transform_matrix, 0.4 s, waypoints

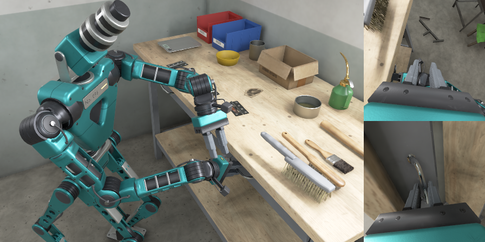R 597 65 798, 57 71 -41, -31 -28 -91, 22. L 551 -74 984, 40 -36 -84, -67 -74 0, 30. Camera 679 -776 1614, -27 76 -59, 95 32 -2
right matrix: 0.765 -0.306 0.567 0.597 -0.642 -0.281 0.714 0.065 -0.059 -0.910 -0.411 0.798; gripper: 0.022
left matrix: 0.621 -0.671 0.405 0.551 -0.565 -0.741 -0.363 -0.074 0.543 -0.003 -0.839 0.984; gripper: 0.030

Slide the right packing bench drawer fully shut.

right matrix: 0.764 -0.303 0.570 0.597 -0.643 -0.282 0.712 0.065 -0.055 -0.910 -0.410 0.798; gripper: 0.036
left matrix: 0.625 -0.668 0.405 0.551 -0.561 -0.744 -0.362 -0.075 0.543 -0.001 -0.840 0.984
